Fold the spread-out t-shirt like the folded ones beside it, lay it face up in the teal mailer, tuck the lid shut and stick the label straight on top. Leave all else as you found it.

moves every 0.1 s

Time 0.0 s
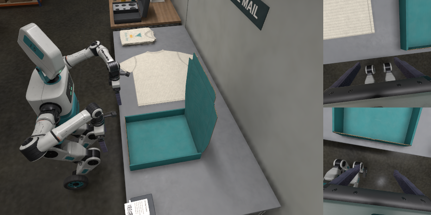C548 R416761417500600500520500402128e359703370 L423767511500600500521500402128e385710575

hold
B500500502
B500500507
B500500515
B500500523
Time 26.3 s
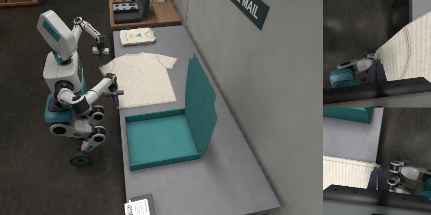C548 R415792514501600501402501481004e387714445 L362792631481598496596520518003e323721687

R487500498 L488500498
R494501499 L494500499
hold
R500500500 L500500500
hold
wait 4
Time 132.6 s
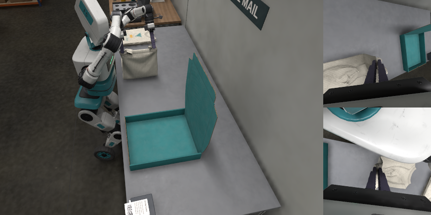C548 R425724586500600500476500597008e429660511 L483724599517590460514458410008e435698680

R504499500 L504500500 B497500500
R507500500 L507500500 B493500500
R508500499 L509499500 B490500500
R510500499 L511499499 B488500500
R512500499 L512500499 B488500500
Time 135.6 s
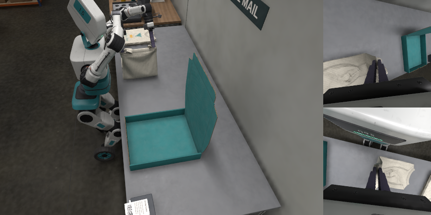C548 R425724588500600500473500596008e433661513 L482724603518590461517458411008e421694676

R503500491500504500500 L505499483499504499500 B500500522
R503500491500504500500 L506500482500504499500 B500500523
R504499491500505500500 L506500481500504500500 B500500523
R504500490500505500500 L506500481500504500500 B500500524
R503500490500505500500 L506500481500505500500 B500500524
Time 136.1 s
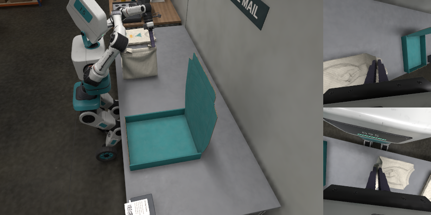C548 R424724588500600500473500596008e438661514 L482724603518590461518458411008e417693673

R503500490500504500500 L506500481500505500500 B500500524
R504500490500504500500 L506500480500505500500 B500500524
R504500490500505500500 L507500480500505499500 B500500524
R504500489499505500500 L507500480500504499500 B500500524
R504500489499505500500 L506500480500504500500e510496484 B500500524
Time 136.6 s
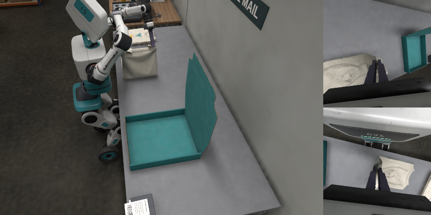C548 R424724588500600500473500596008e443660516 L482724603519590461518458411008e413693670

R504500490500505500500 L506500481500505500500e509495484 B500500524
R504499490500505500500 L506499481499505500500 B500500524
R504499490500505500500 L506500480499504500500 B500500524
R504500490500505500500 L506500480500504500500 B500500523
R504500490500504500500 L507500480500505499500 B500500522
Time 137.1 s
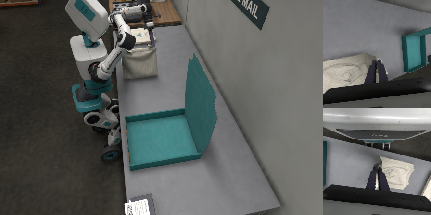C548 R424724588500600500473500596008e448661517 L482724603518590461518458411008e410692665

R504500490500504500500 L506500480500505499500 B500500522
R503500490499504500500 L506500481500504500500 B500500521
R503500491500505500500 L506500482500504500500 B500500520
R503500491500505500500 L506500483500504500500 B500500520
R503500491500504500500 L505500483500504500500 B500500519
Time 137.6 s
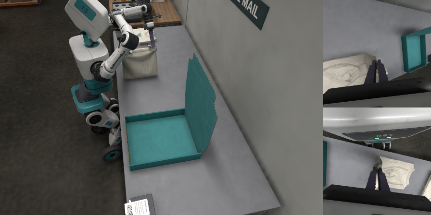C548 R424724588500600500474500596008e452661518 L482724603518590461518458411008e408692660

R503500492500504500500 L505500484500504499500 B500500518
R503499492500504500500 L505500484500504499500 B500500517
R503500492500503500500 L505499485500504500500 B500500517
R503500492500503500500 L505499486500503500500 B500500515
R503500493500503500500 L504500486500503500500e505496487 B500500514
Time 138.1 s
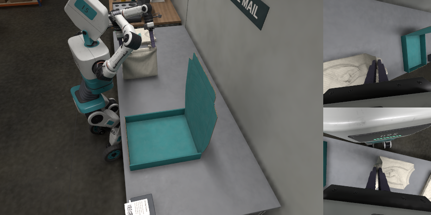C548 R425724587500600500474500597008e456661519 L483724602518590461517458411008e406692654

R502500493499503500500 L504500487500503500500 B500500513
R502500494499503500500 L504500488500503500500 B500500512
R502500495500503500500 L503500490500502500500 B500500510
R502500495 L503500490500502499500 B500500509
R502499495500502500500 L503500491500502499500 B500500508
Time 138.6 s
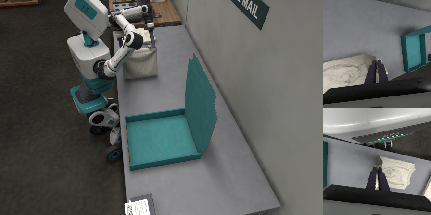C548 R425724587500600500474500597008e458662520 L483724601518590461516458410008e405691650

R501499496500502500500 L503500492499502500500 B500500507
R501500497500502500500 L502500494 B500500506
R501500497 L502500494500501500500 B500500504
R501500498500501500500e498498495 L502500495 B500500502
R501500498 L501500496500501500500
